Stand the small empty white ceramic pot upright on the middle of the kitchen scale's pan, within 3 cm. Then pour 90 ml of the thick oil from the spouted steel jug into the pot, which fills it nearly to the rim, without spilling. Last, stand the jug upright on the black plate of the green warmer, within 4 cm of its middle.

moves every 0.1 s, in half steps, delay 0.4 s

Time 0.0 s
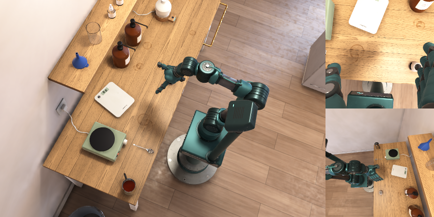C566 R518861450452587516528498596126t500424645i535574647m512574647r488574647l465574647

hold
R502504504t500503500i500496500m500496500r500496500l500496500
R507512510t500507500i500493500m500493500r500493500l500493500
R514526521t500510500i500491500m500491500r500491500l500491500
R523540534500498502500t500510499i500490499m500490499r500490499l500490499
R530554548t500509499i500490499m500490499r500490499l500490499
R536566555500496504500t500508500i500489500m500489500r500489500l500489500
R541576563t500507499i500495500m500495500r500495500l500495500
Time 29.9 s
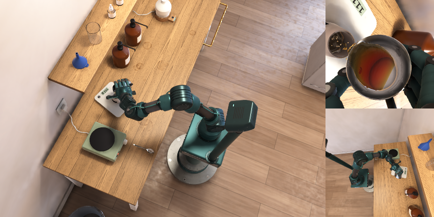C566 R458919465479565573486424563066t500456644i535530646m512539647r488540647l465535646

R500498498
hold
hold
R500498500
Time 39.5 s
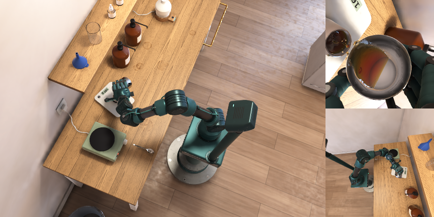C566 R457917465485557581478418553066t500456644i535530646m512539647r488540647l465535646

hold
hold
hold
hold
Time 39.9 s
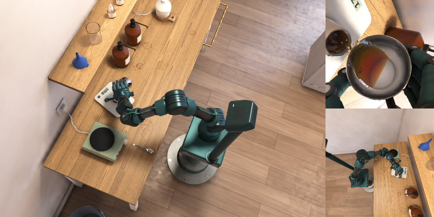C566 R457917465485557581478418553066t500456644i535530646m512539647r488540647l465535646

hold
hold
hold
hold
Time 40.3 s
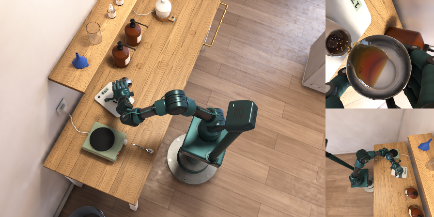C566 R457917465485557581478418553066t500456644i535530646m512539647r488540647l465535646

hold
R500500500
hold
hold
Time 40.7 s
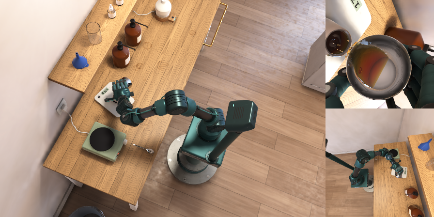C566 R457917465485557581478418553066t500456644i535530646m512539647r488540647l465535646

hold
hold
hold
hold
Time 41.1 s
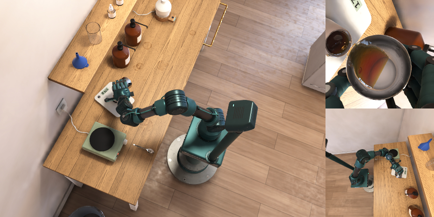C566 R457917465485557581478418553066t500456644i535530646m512539647r488540647l465535646

hold
hold
hold
hold
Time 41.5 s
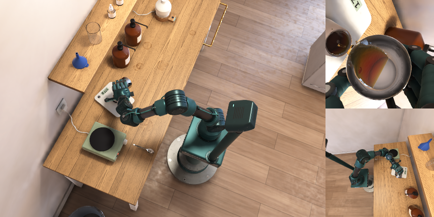C566 R457917465485557581478418553066t500456644i535530646m512539647r488540647l465535646

hold
hold
R500500500498500502500
R500502502494500504500
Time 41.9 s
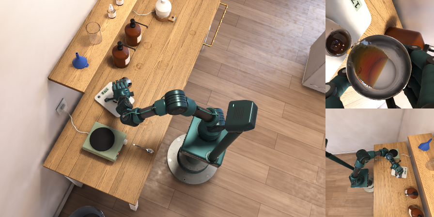C566 R457917465485557581478418553066t500456644i535530646m512539647r488540647l465535646

R502504504489500509500
R502504504487500511500
R504506502485500511500
R502506502487500509500
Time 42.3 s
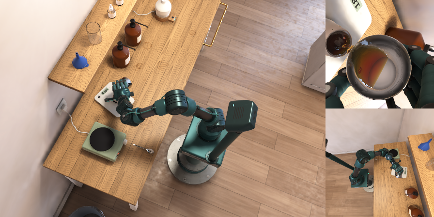C566 R457917465484557580479419554066t500456644i535530646m512539647r488540647l465535646

R502504502489500507500
R502502500492500505500
R502500500496500504500
R500500500498500502500
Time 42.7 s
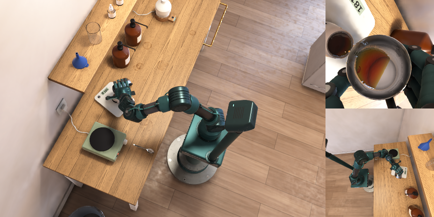C566 R458919465480563575485423562066t500456644i535530646m512539647r488540647l465535646

hold
hold
hold
R500500500498500502500
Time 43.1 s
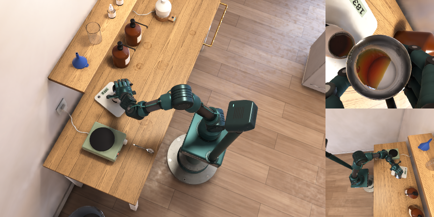C566 R458919465477566572488425565066t500456644i535530646m512539647r488540647l465535646

R502500502494500504500
R504498504489500509500
R504498504481500514500
R507496508475500518500
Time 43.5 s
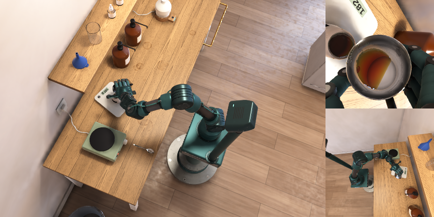C566 R458920465477566571488425566066t500456644i535530646m512539647r488540647l465535646

R509494511473500520500
R511490515472500522500
R513486515470500522500
R513482517470500522500
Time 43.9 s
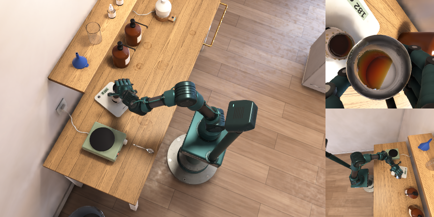C566 R458920466472571564494432573066t500456644i535530646m512539647r488540647l465535646

R513482515472498522500
R514476503473498520500
R515470487475498518500
R515460465479496516500
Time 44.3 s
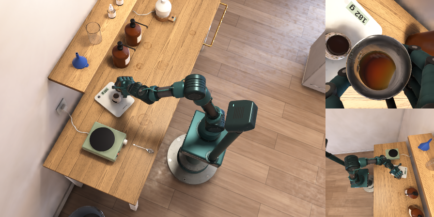C566 R461918469460577549504448585066t500456644i535530646m512539647r488540647l465535646

R516456445483494511500
R514450425487492507500
R511448411488490505500
R505450403488488505500
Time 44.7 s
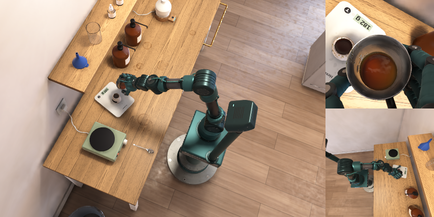C566 R463913468448578534509466593065t500456644i535530646m512539647r488540647l465535646

R498456402489488507500
R488464401489488507500
R480472399487488507500
R470484400486488505500
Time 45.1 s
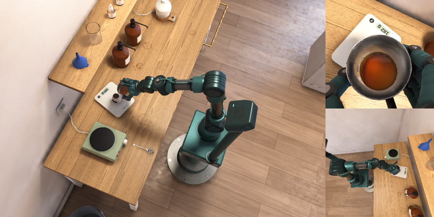C566 R465903451441578523505475597065t500456644i535530646m512539647r488541647l465535646

R464490400489488507500
R457502405489488507500
R451508406489488507500
R447516408488490505500
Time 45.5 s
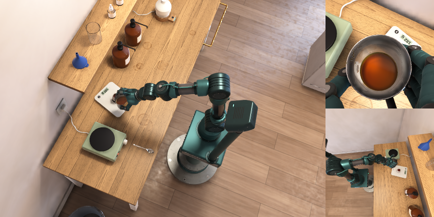C566 R462896430436576511498484599065t500456644i535530646m512539647r488541647l465536646

R445520410490490505500
R443526412490490505500
R445528418490492505500
R450534428492494505500
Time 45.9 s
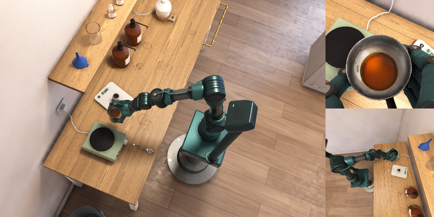C566 R452897410432574500491491599065t500456644i535530646m512539647r488541647l465536646

R457538437494494504500
R469542456494496504500
R480542471496496502500
R491536489
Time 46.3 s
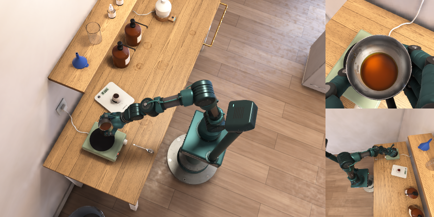C566 R440902392431571491485498599065t500456644i535530646m512539647r488541647l465536646

R498528496
R502516500
R502508500
hold
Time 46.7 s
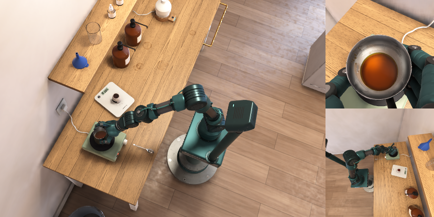C566 R434911384429570487482500598065t500456644i535530646m512539647r488541647l465536646

hold
R500502500t500518498i500496499m500491499r500490499l500493499
Rt500499500i500499500m500499500r500499500l500500501
Ri500501500m500501500r500501500l500501500
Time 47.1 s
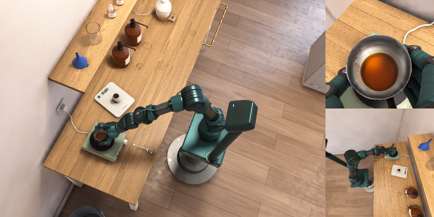C566 R434914383429570487482500598065t500456644i535530646m512539647r488541647l465536646

hold
Rt500501500i500502500m500501500r500501500l500501500
Rt500501500m500502500r500502500l500501500
Rt500496500i500506500m500506500r500505500l500506500
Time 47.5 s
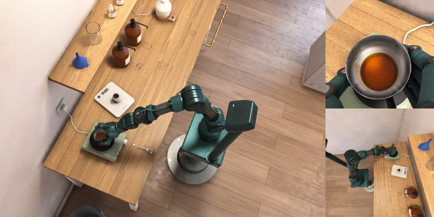C566 R434914383429570487482500598068t500454644i535530646m512539647r488541647l465536647

Rt500492500i500514500m500509500r500508500l500513500
Rt500489500i500517501m500509500r500508500l500514500
Rt500494500r500504500l500508500
Rt500498500i500507500
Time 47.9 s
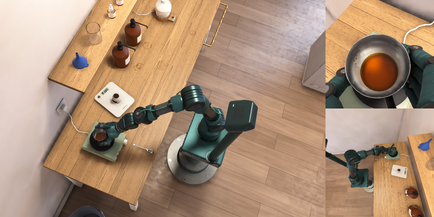C566 R434915383429570487482500598071t500453644i535532646m512541647r488543647l465538647

Rt500502500m500501500
R502498500t500499500i500504500m500502500r500503500l500502500
R504496502t500495500i500507500m500506500r500506499l500506500
R510490503t500491500i500509500m500509500r500509499l500509500
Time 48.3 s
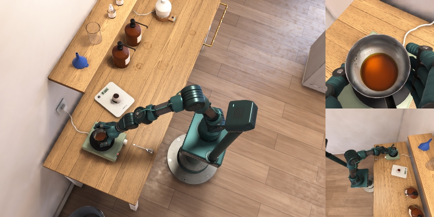C566 R434915383429570487482500598087t500445644i535549647m512550647r488550647l465551647

R516484503i500507500
R526472504t500495500
R537458507r500502500
R549444510
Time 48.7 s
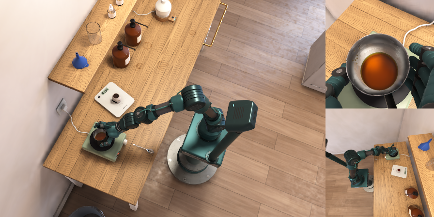C566 R435914384429570487482500598091t500444645i535554647m512554647r488554647l465554647

R555434512
R555436512
R549440510
R537454507
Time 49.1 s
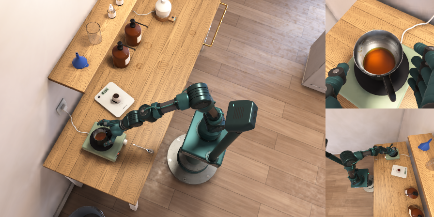C566 R441907385429569487482500598102t500439645i535559647m512559647r488560646l465559647

R524468504
R514484503
hold
hold
